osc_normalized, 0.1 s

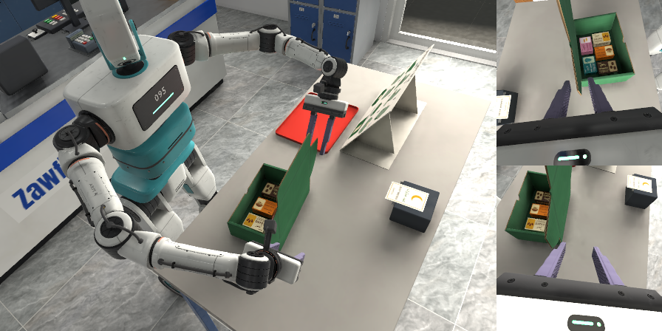R 615 -179 960, -1 60 -80, 100 1 0, 60. L 545 191 962, 1 -60 -80, -100 -2 0, 39. Base. Camera 814 -559 1818, -39 53 -75, 88 47 -12

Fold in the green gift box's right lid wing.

[0.000, 0.000, 0.000, 0.000, 0.000, 0.000, 0.06, 0.000, -0.127, 0.000, 0.000, 0.000, 0.000, 0.62, 0.000, 0.000, 0.000]
